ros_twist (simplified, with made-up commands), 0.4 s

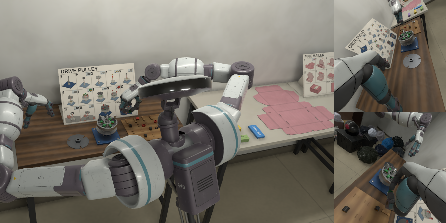R 651 -215 132, 5 1 -100, 20 98 2, 1, tips 24 42 134, 28 70 136, 9 55 79. L 784 217 153, 0 0 -100, -23 97 0, 119, tips 22 14 152, 30 -129 154, 5 -130 155. Camera -622 759 1326, 58 -57 -59, -62 -77 13

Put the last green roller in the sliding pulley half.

right_twist: {linear: {x: 0.053, y: 0.155, z: 0.038}, angular: {x: -0.01, y: -0.07, z: 0.25}}
right_gripper: {position: 0.000}
right_thumb: {thumb_x: 0.000, thumb_y: 0.000, thumb_z: 0.000}
right_index: {index_x: 0.000, index_y: 0.000, index_z: 0.000}
right_middle: {middle_x: 0.000, middle_y: 0.000, middle_z: 0.000}
left_twist: {linear: {x: 0.000, y: 0.000, z: 0.000}, angular: {x: 0.00, y: 0.00, z: 0.00}}
left_gripper: {position: 0.119}
left_thumb: {thumb_x: 0.000, thumb_y: 0.000, thumb_z: 0.000}
left_index: {index_x: 0.000, index_y: 0.000, index_z: 0.000}
left_middle: {middle_x: 0.000, middle_y: 0.000, middle_z: 0.000}
